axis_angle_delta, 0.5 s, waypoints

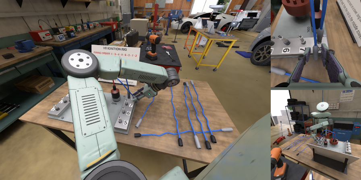R 587 -238 930, 47 50 -73, 73 -68 0, 33. Base. Head -29 41. Camera 230 -40 1352, 66 -36 -66, -48 -88 0

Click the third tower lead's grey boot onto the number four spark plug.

position: 0.0 0.0 0.0; rotation: -0.93 -0.24 -0.28 0.1; gripper: 0.0
base: 0.0 0.0 0.0
head: 0.1 0.0
